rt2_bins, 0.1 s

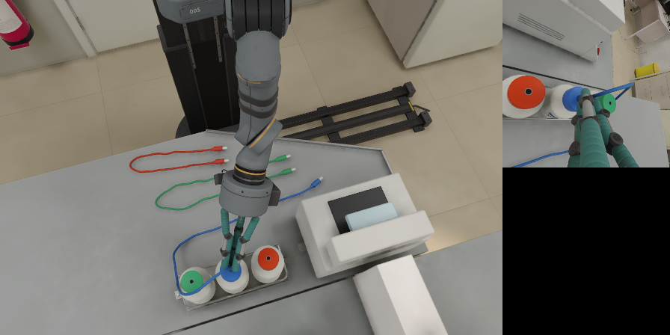R 704 -105 189, 62 -40 -67, 58 -34 74, 11. Base. Camera 840 -95 1023, -37 11 -92, 30 96 -1

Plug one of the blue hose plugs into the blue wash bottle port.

0 128 128 128 128 128 128 255 128 128 128
